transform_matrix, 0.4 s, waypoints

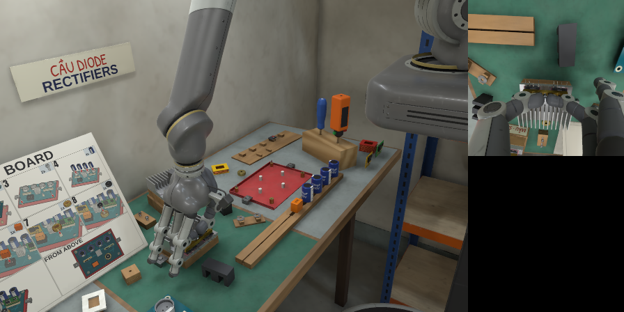R 445 347 53, 8 -3 -100, 4 100 -3, 2, tips 0 -15 158, 30 98 176, 0 10 160, -30 103 174. Base. Camera -41 796 570, 56 -70 -44, -80 -60 -7
matrix: -0.996 0.043 0.080 0.445 0.040 0.999 -0.035 0.347 -0.081 -0.032 -0.996 0.053; gripper: 0.002; thumb: 0.000 -0.015 0.158; index: 0.030 0.098 0.176; middle: 0.000 0.010 0.160; ring: -0.030 0.103 0.174
base: 0.000 0.000 0.000

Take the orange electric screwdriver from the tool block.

gripper: 0.012; thumb: 0.000 -0.019 0.158; index: 0.030 0.114 0.166; middle: 0.000 0.016 0.160; ring: -0.030 0.116 0.164
